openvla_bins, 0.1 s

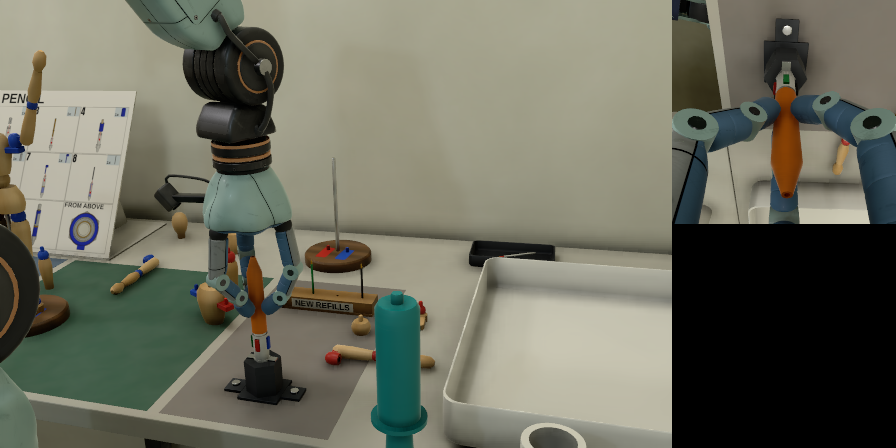R -87 83 766, 5 94 33, 71 -27 66, 10, tips 0 -11 146, 12 7 146, -12 7 146. Base. Camera 1202, -4 -94 -33

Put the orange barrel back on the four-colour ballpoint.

128 128 129 130 170 143 0 128 128 128 128 128 128 128 128 128 128 128 128
